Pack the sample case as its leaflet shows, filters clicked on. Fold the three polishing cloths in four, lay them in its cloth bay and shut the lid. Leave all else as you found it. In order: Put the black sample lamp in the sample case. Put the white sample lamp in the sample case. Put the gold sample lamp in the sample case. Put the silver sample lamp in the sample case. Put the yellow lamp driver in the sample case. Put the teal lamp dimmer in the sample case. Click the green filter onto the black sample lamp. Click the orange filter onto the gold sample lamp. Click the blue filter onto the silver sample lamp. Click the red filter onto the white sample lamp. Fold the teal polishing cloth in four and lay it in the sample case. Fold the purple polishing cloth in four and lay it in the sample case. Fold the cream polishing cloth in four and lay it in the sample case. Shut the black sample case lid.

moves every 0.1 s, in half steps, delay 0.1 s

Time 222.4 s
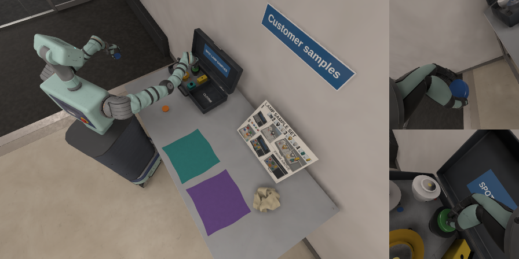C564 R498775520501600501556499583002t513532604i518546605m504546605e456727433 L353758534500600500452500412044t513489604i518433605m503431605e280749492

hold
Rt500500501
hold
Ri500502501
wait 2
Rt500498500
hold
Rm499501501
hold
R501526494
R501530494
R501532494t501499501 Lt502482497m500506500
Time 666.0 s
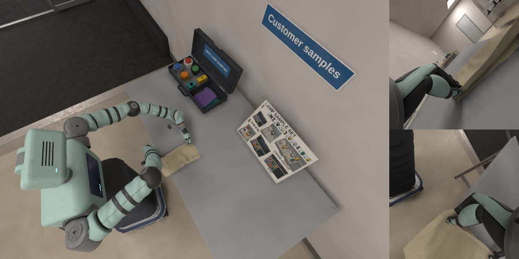C564 R441795342535587464463548580000t513536605i514544605m503540606e453694292 L488796369523588459456548576000t511467605i519461604m507459606e408731398

L501496494
hold
hold
hold
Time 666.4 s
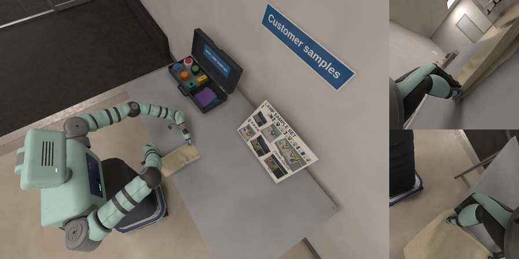C564 R441795342535587464463548580000t513536605i514544605m503540606e453694292 L488796369523588459456548576000t511467605i519461604m507459606e408731397

L496496496500500498500
L496498496
hold
L498498498
L498500498
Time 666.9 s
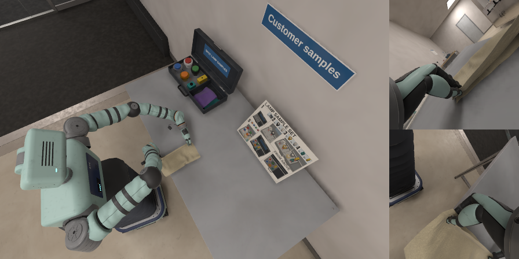C564 R441795342535587464463548580000t513536605i514544605m503540606e453694292 L488796368524588459457548576000t511467605i519461604m507459606e408732397

hold
hold
L498500498
hold
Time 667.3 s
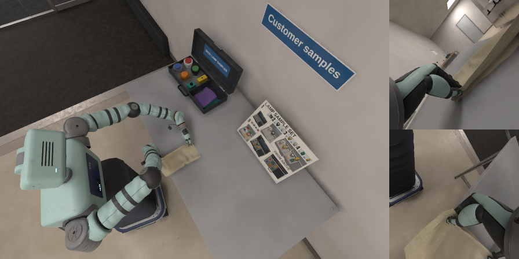C564 R441795342535587464463548580000t513536605i514544605m503540606e453694292 L488797368524588458457548576000t511467605i519461604m507459606e408732397

hold
L498500498
hold
L498502498
L498496498
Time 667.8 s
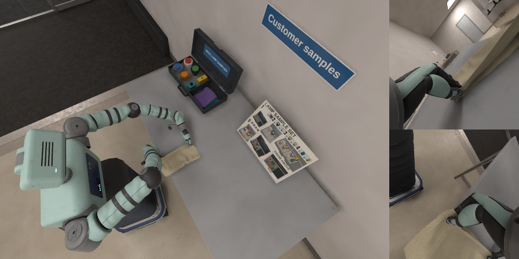C564 R441795342535587464463548580000t513536605i514544605m503540606e453694292 L488797368524588458457548576000t511467605i519461604m507459606e409732396

hold
L498498498
hold
hold
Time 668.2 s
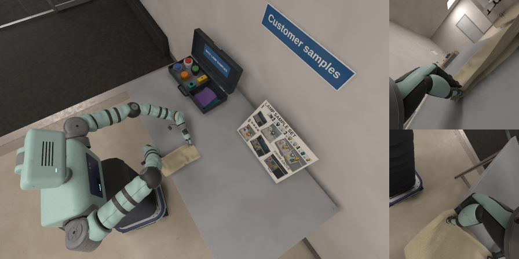C564 R441795342535587464463548580000t513536605i514544605m503540606e453694292 L488797368524588458457548576000t511467605i519461604m507459606e408732397

hold
R502498498 L500498500
R504498500 L502498502
R504496500 L504498500
R504496500 L504498500
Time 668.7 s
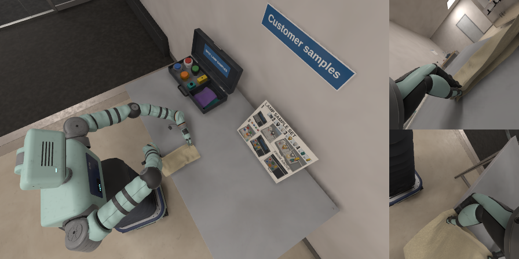C564 R442795343535587464463548580000t513536605i514544605m503540606e453694291 L489797369524588458457548576000t511467605i519461604m507459606e409732396

R504498500 L504498500
R504498502 L504496500
R504496502 L504496500
R504496500 L504496500
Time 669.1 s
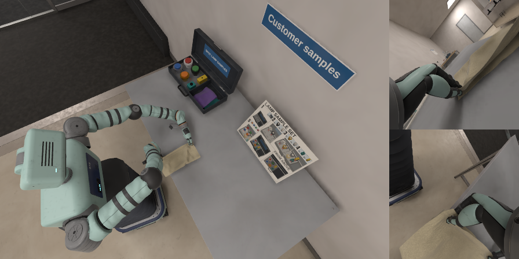C564 R443795344535587464463548580000t513536605i514544605m503540606e453695291 L490797370524588458457548576000t511467605i519461604m507459606e411733393

R506498499 L506496501
R504498500 L504496500
hold
R498496498 L498496498
